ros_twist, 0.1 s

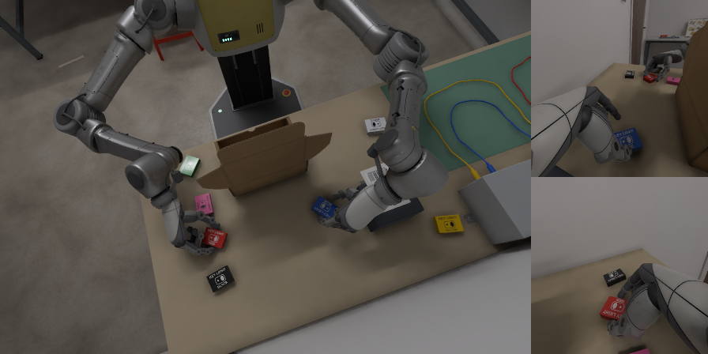R 744 -229 18, 29 65 -71, 90 -43 -2, 29, tips 13 19 134, 16 82 136, 7 47 80, -11 43 72. L 757 81 53, -39 -34 -86, -67 74 1, 34, tips 13 -17 134, 16 -85 136, 6 -47 81, -11 -43 72. Base. Camera 911 -59 765, -36 1 -93, 25 96 -9

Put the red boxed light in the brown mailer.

right_twist: {linear: {x: -0.002, y: 0.002, z: -0.011}, angular: {x: 0.00, y: 0.00, z: 0.00}}
right_gripper: {position: 0.024}
right_thumb: {thumb_x: 0.000, thumb_y: 0.000, thumb_z: 0.000}
right_index: {index_x: 0.001, index_y: -0.022, index_z: 0.000}
right_middle: {middle_x: 0.000, middle_y: 0.000, middle_z: 0.000}
right_ring: {ring_x: 0.000, ring_y: 0.000, ring_z: 0.000}
left_twist: {linear: {x: 0.000, y: 0.000, z: 0.000}, angular: {x: 0.00, y: 0.00, z: 0.00}}
left_gripper: {position: 0.034}
left_thumb: {thumb_x: 0.000, thumb_y: 0.000, thumb_z: 0.000}
left_index: {index_x: 0.000, index_y: 0.000, index_z: 0.000}
left_middle: {middle_x: 0.000, middle_y: 0.000, middle_z: 0.000}
left_ring: {ring_x: 0.000, ring_y: 0.000, ring_z: 0.000}
cmd_vel: {linear: {x: 0.000, y: 0.000}, angular: {z: 0.00}}
